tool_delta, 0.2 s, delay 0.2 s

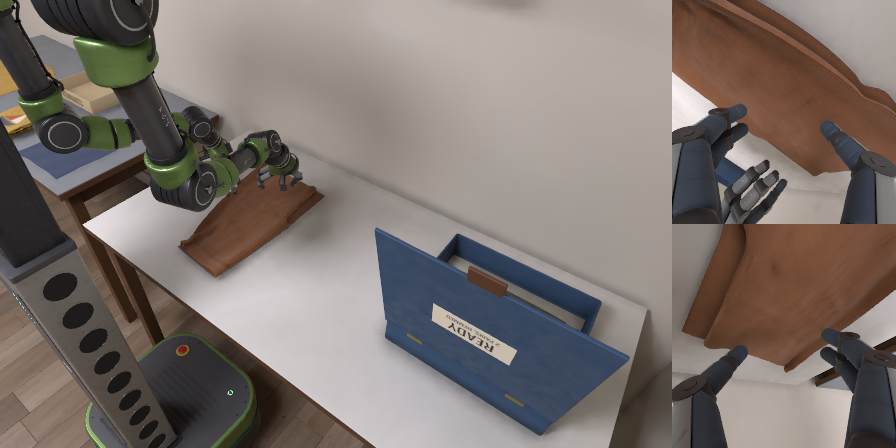R -168 861 1130, -25 88 41, -96 -17 -22, 81, tips 0 -50 146, 12 48 147, -12 48 147. L -310 876 1136, 34 89 -32, 4 32 95, 80, tips 0 49 146, 12 -48 147, -12 -48 147. Base. Camera 965, 1 67 74, 100 -2 0

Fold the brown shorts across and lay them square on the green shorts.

R527509499501521474501t500500500i500500500m500500500 L505513498491517527501t500500500i500500500m500500500 B500500500
